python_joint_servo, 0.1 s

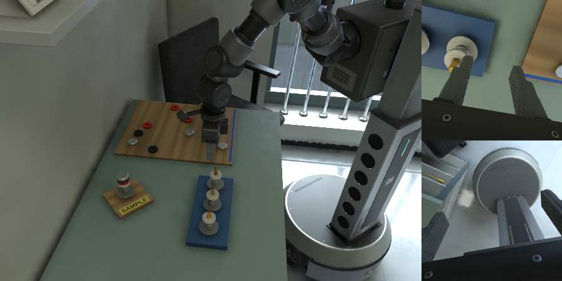R joints 140 -5 -93 112 -60 42 -142, 311 55 1075, 0 0 -100, 0 -100 0, 110. L joints 18 138 -91 112 -19 24 -48, 40 700 902, 0 0 -100, 78 -63 0, 44. Torso joints 638. Base. Camera -642 1152 1616, 64 -42 -64, -53 -85 2
right.servo_j([2.439, -0.086, -1.617, 1.959, -1.042, 0.731, -2.483])
right.gripper.move(0.110)
left.servo_j([0.318, 2.401, -1.593, 1.948, -0.333, 0.422, -0.841])
left.gripper.move(0.044)
torso.move(0.638)
base.move(0.000, 0.000, 0.000)

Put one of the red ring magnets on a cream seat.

right.servo_j([2.439, -0.085, -1.616, 1.960, -1.042, 0.731, -2.482])
left.servo_j([0.251, 2.374, -1.418, 2.006, -0.381, 0.375, -0.712])
